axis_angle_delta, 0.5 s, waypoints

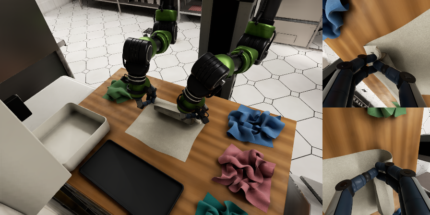R 526 -99 64, -37 0 -93, -93 5 37, 0, tips 0 -5 141, 12 6 144, -12 6 144. L 519 93 67, -37 0 -93, 73 -62 -29, 0, tips 0 3 141, 12 -8 145, -12 -2 142. Base. Camera 960 251 600, -57 -39 -72, -50 87 -7

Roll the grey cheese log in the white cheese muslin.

right position: 1.9 -0.1 -1.5; rotation: -0.02 1.00 0.00 2.7; thumb: 0.0 1.5 -0.8; index: 0.0 -1.3 -0.7; middle: 0.0 -1.3 -0.6
left position: 2.0 0.1 -1.7; rotation: 0.06 1.00 -0.02 2.9; thumb: 0.0 -1.6 -1.0; index: 0.0 1.6 -0.8; middle: 0.0 1.1 -0.6
base: 0.0 0.0 0.0
